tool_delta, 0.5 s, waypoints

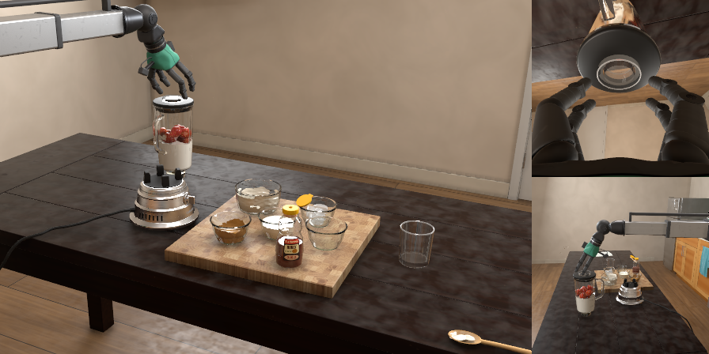R -263 444 1924, 27 88 39, -82 0 57, 80, tips 18 -48 147, 18 48 147, -18 48 147, -18 -48 147. Camera 1500, 1 35 94, 100 -1 0

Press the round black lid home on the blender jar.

R503500507500500500501t500500500i500501500m500501500r500499500
